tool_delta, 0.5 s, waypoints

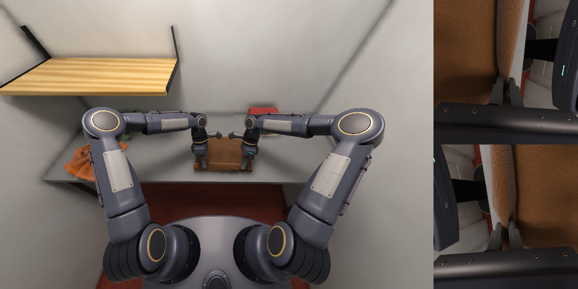R 128 621 351, -15 90 -42, 4 43 90, 10. L -59 621 358, 11 89 -44, -4 -43 -90, 9. Base. Head 0 52. Camera 1467, 0 79 61, 100 0 0

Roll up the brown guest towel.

R501526495532501504495 L499473494469501496496 B500500500 E501499
